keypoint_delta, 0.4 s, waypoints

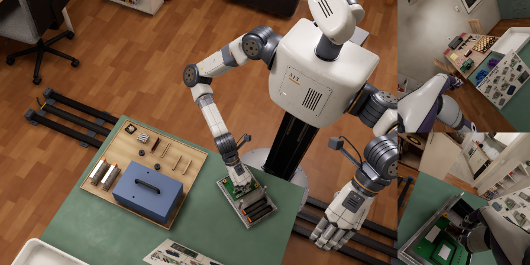R 213 1434 607, 3 100 -9, 59 -9 -80, 0, tips 18 40 124, 25 53 125, 7 53 124, -10 42 57, -22 41 52. L 336 884 285, 0 100 0, 62 0 79, 96, tips 15 12 123, 21 -106 124, 4 -106 125, -13 -107 122, -28 -104 102. Base. Camera 1487, 2 86 51, 100 -3 0

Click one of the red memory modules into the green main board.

R500507501t502531483i495486493m498485491r499501499l500501499 L500500500 B500500500
